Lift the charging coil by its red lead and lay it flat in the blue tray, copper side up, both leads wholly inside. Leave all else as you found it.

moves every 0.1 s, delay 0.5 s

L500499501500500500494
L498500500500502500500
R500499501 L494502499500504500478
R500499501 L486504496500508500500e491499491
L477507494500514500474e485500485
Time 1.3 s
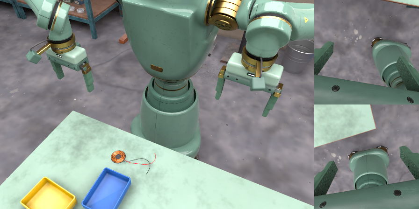C546 R437624393500600501412500548110e397567454 L553612359500600500412500548110e614573395

L467510492500521500500
L460512489500526501495
L454513488499529501500
L451514488499531501470
L450515487499532501500
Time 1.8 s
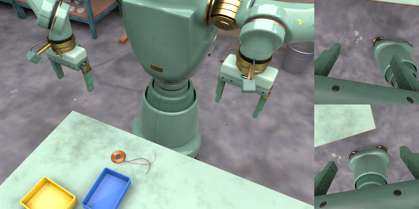C546 R437624393500600501412500548110e397567454 L547614358500600500419500558062e609572391

L450515487500532501484
L451515487499531501500
L451516487499530501500
L456518489499525501500
L463521490499518501500
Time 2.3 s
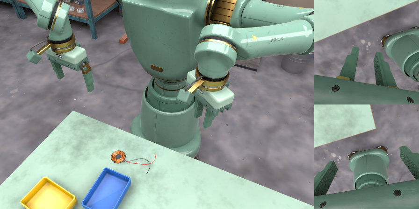C546 R437624393500600501412500548110e397567454 L523621351500600500459500591027e590570378

L471524492499511501500
L476526493499505501500
L479527494
L481526495
L486520496
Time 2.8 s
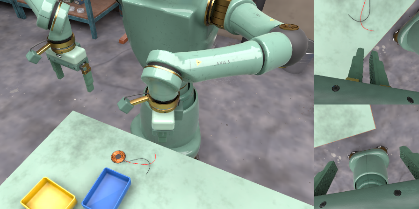C546 R437624393500600501412500548110e397567454 L500631344501600501506499600012e567576370

L491513498
L495506499
hold
hold
hold
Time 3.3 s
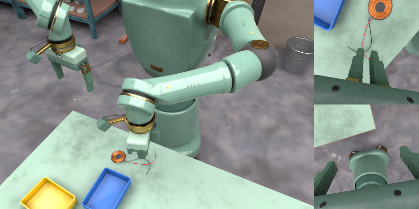C546 R437624393500600501412500548110e397567454 L489644341500600501510499599012e555585369

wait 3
L501498501
hold
hold
L500500500
L501503499
L502506498
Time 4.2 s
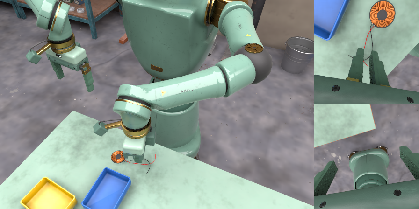C546 R437624393501600501412500548110e397567454 L488646341500600500510500599012e554586369

L503510496
L503512496
L502512498
L501509499
L500507500
L500506501
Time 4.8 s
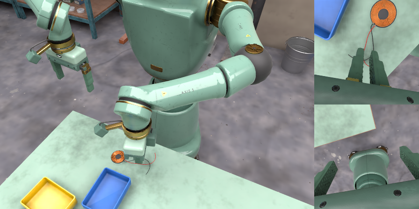C546 R437624393500600501412500548110e397567454 L488648340500600500510500599012e554587369

hold
hold
hold
L501504501e500499500
L501505500500500500497e500499500
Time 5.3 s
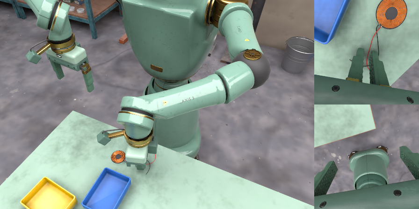C546 R437624393500600501412500548110e397567454 L489653339500600500510500599012e554590369

hold
L500505500500500500497
hold
hold
hold
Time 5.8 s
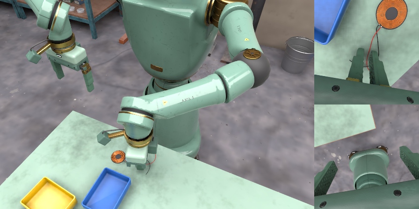C546 R437624394500600500412500548110e397567454 L489653339500600500510500599006e554589369

L500504501
L499501501
L498497501
L497491502
L494483504
L492478505
L489477506
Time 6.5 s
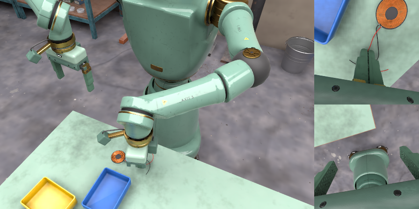C546 R437624393500600501412500548110e397567454 L489653339500600499510500599000e554589369

L486476506
L484476507
L482477508
L482479508
L483480507
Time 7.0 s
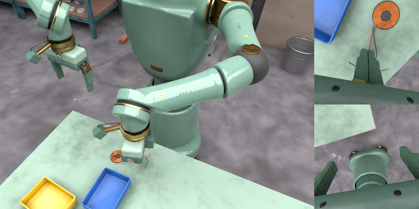C546 R437623393500600501412500548110e397567454 L486646341500600500510500599000e551584369

L485481506
L487480506
L491481505
L494481503
L497483502
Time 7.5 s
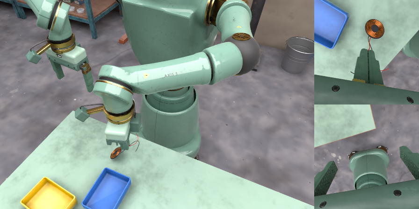C546 R437624393500600501412500548110e397567454 L477634344500600500510500600000e543578371

L498486501
L499490501
L500494501
hold
hold
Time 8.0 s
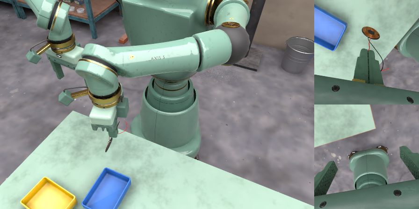C546 R437624393500600501412500548110e397567454 L471624346500600500510500599000e538573373

hold
hold
hold
hold
hold
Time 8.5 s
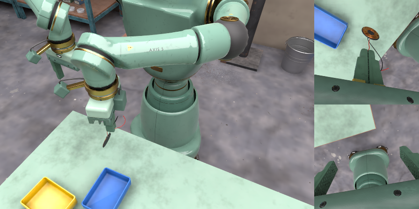C546 R437624393500600501412500548110e397567454 L471621346500600500510500599000e538572374

hold
L500499499
L500500497
L499500495500495501500
L498500492500488503500
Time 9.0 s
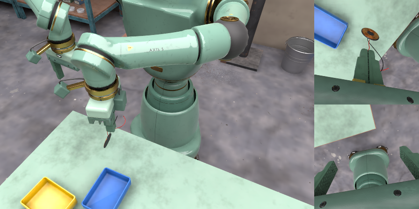C546 R437624393500600501412500548110e397567454 L471621346500600500510500599000e538572374

L497500488499482505500
L496501486498477506500
L496501484499475507500
L496501482499475507500
L496501481499475506500e499499501
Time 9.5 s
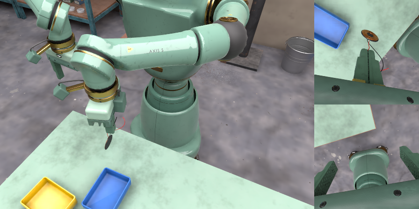C546 R437624393500600501412500548110e397567454 L471621344499600500505500600000e537572374

L496501481498475506500e499497501
L496500482498475507500
L496501481498476507500
L497500481499476506500
L497501481499475506500
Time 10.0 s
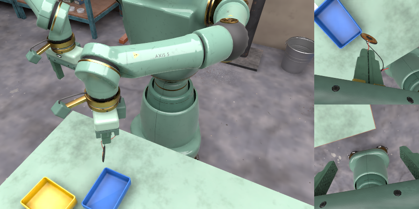C546 R437624393500600501412500548110e397567454 L469622336489599495463500593000e537572373

L496501481498475507500
L497501481498475507500
L497500482498475506500
L497500483498476506500
L498500486499480505500
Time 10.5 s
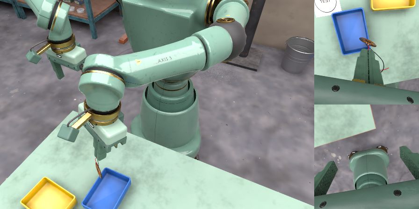C546 R437624393500600501412500548110e397567454 L467622325482597486426496567000e536573374

L499500489499485504500
L499500493499492503500
L500500496
hold
hold
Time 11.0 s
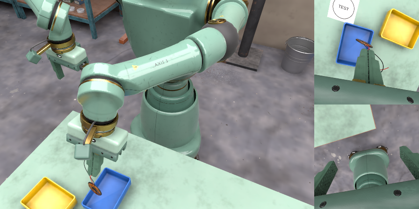C546 R437624393500600501412500548110e397567454 L465623315480595474405488528000e532574375

hold
hold
hold
hold
hold
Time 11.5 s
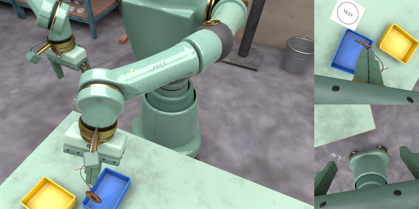C546 R437624393500600501412500548110e397567454 L465624313480594472403484518000e531575375

hold
hold
hold
hold
hold
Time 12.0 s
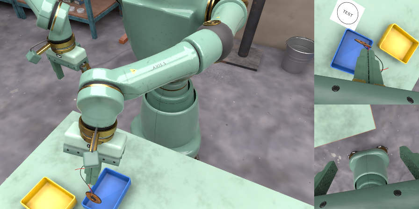C546 R437624393500600501412500548110e397567454 L465624313480594472403485518000e531575375

hold
hold
hold
hold
hold
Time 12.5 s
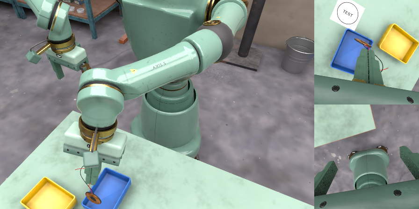C546 R437624393500600501412500548110e397567454 L465624313480594472403485518000e531575375

hold
hold
hold
hold
hold
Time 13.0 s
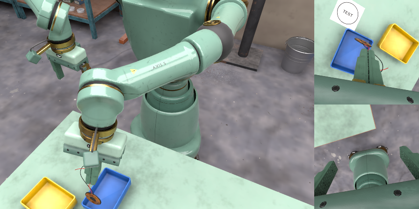C546 R437624393500600501412500548110e397567454 L465624313480594472403485518000e531575375

hold
hold
hold
hold
hold
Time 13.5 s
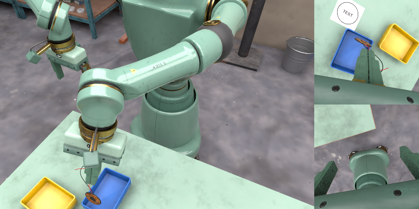C546 R437624393500600501412500548110e397567454 L465624313480594472403485518000e531575375

hold
hold
hold
hold
hold
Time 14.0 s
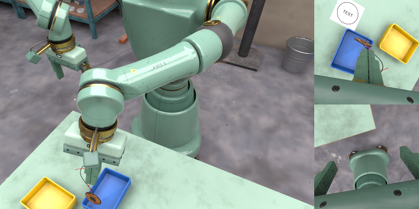C546 R437624393500600501412500548110e397567454 L465624313480594472403485518000e531575375

hold
hold
hold
hold
hold
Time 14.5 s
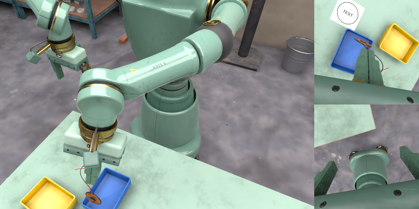C546 R437624393500600501412500548110e397567454 L465624313480594472403485518000e531575375

hold
hold
hold
L501502500500499500500
L503506499500498500500
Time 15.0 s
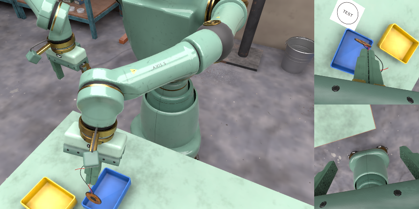C546 R437624393500600501412500548110e397567454 L465624313480594472403485518000e531575375

L504512497500498501500e503502498
L504516496500498501500
L502517496500498501500
L501516498
L502511505501500499500
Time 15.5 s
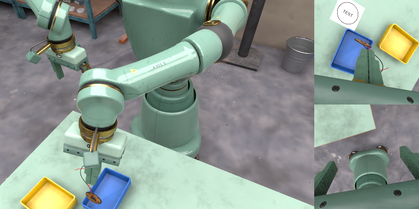C546 R437624393500600501412500548110e397567454 L465624312480594472403485517000e531575375

L505507513503500498500
L508504520505500496500
L510503524506500495500
L510505523508500495500
L510508521509500494500
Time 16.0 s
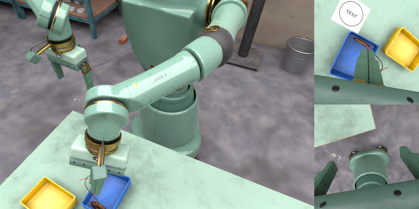C546 R437624393501600501412500548110e397567454 L466633311480594471402483514000e532578374

L509513515509499494500
L508515509509498494500
L507513503507498495500
L505508501505498497500
L503504500503498499500
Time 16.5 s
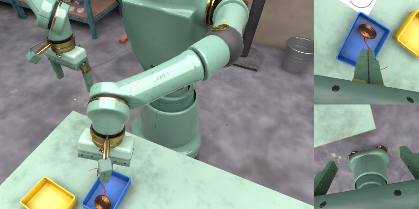C546 R437624393501600501412500548110e397567454 L470636321487597481401489512000e536576373

hold
hold
hold
hold
hold
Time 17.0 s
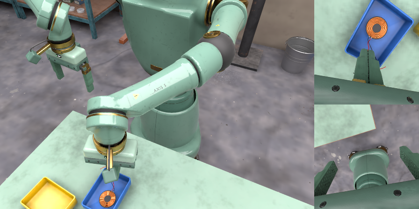C546 R437624393500600501412500548110e397567454 L474642324495600494400496508000e532581374

hold
hold
hold
hold
hold
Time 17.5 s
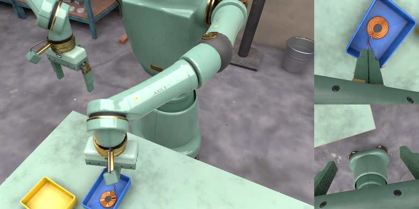C546 R437624393500600501412500548110e397567454 L474642324495600494400496508000e532581374

hold
hold
hold
hold
hold
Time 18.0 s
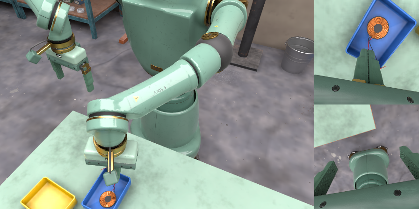C546 R437624393500600501412500548110e397567454 L474642324495600494400496508000e532581374

hold
hold
hold
hold
hold
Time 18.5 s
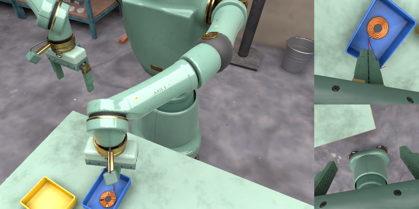C546 R437624393500600501412500548110e397567454 L474642324495600494400496508000e532581374

L501499500500496500500
L502499499500491500500
L504500497501485500500
L505501497501481501500
L505503497501478501500
L504504497501477501500
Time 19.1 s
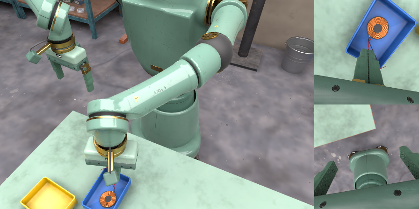C546 R437624393500600501412500548110e397567454 L474642324495600494400496507000e532581374

L502508498502477501500
L501511499502477500500
L500512499502478500500
L499510500501479501500
L499507500501483501500
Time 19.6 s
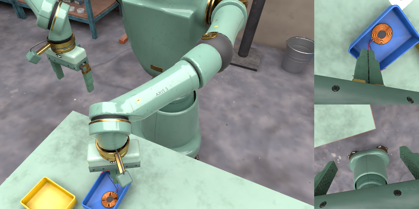C546 R437624393500600501412500548110e397567454 L476643322496600494403495475000e531582374

L500504500501489500509e497508501
L500502500500495500500
hold
hold
L500499501500500500500
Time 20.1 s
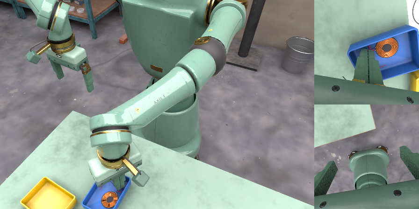C546 R437624393500600501412500548110e397567454 L476649322497600496421495439000e528585374

hold
hold
hold
L501495500
L501489500
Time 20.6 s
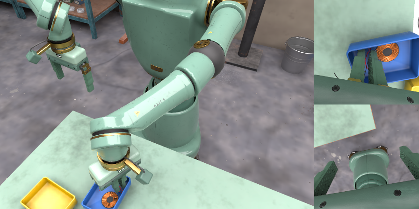C546 R437624393500600501412500548110e397567454 L476650322497600496426495433008e528587374

L500480500
L500473501
L500468502500499500500
L500468504500497499514
L499471511501493499500
L499476516502490499500
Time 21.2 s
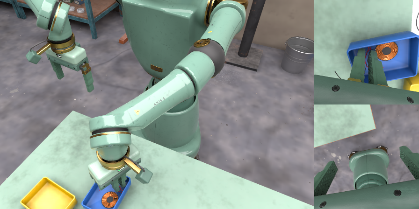C546 R437624393500600501412500548110e397567454 L476647321497600496426496433008e528585375

L500482515502490499500
L500489511502493499500
L500495506501497500500
hold
hold
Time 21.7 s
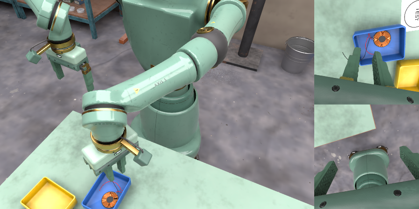C546 R437624393501600501412500548110e397567454 L475632324498600497431496428022e530576375

hold
L500503503501496501500
L500507506502491502500
L502514511503484504500
L502519515504478505500
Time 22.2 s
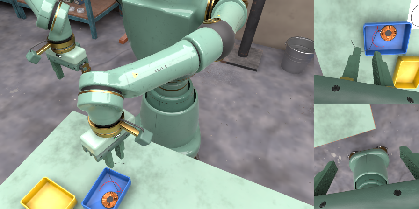C546 R437624393501600501412500548110e397567454 L475628328499600498437498422022e531574375

L503522516504476506500
L502523515504477506500
L502522510503484504500
L501520506502492503500
L500515503501497502500
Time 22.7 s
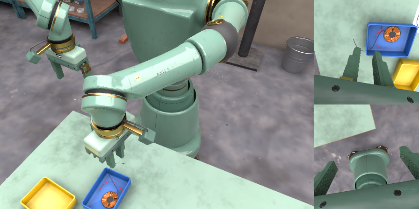C546 R437624393501600501412500548110e397567454 L475632331495600501451498413022e537574373

L500510501500499501478
L500505501
hold
hold
hold
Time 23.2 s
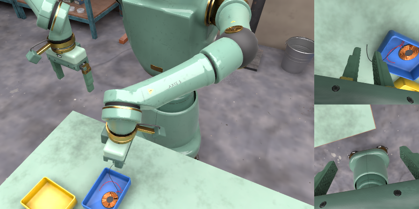C546 R437624393501600501412500548110e397567454 L476644336487599503479500402022e544577371

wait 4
L500495499500502498500
L501490496499505497500
L503490490498512495500
L505494484496520492500
L503498483496524492500
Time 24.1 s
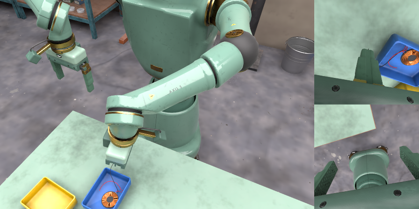C546 R437624393500600501412500548110e397567454 L476646336486599503479500402000e544578371

L501500484495525493500
L499500487495525494500
L498500488495525495500
L497500488495525495500
L496501488494525496500
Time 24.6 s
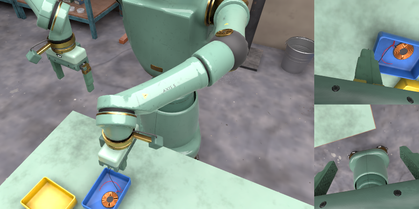C546 R437624393500600501412500548110e397567454 L477643330497600501454500411000e536579372

L494502490494525496500
L494504490494525497500
L492505491494526498500
L492506491493526498500
L491507492493525499500
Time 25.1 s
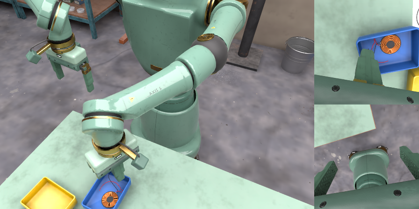C546 R437624393500600501412500548110e397567454 L476643323505600492419500441000e528583375

L491508493493524499500
L492508495494521500500
L493508497496516500510
L497504498498508500500
L499501500499503500500
